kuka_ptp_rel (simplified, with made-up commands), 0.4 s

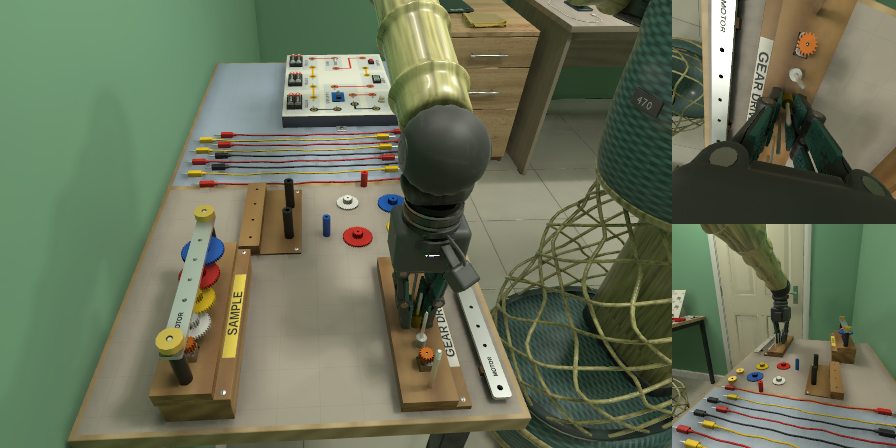R joints 106 4 69 95 -74 -69 3, 647 229 43, 0 0 -100, 99 -13 0, 16. Torso joints 551. Camera 817 577 499, -14 -75 -65, -98 18 1

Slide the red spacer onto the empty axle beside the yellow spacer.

PTP_REL {A1 0.21, A2 0.31, A3 0.65, A4 0.26, A5 0.09, A6 -0.65, A7 0.10}
GRIP(23.3)
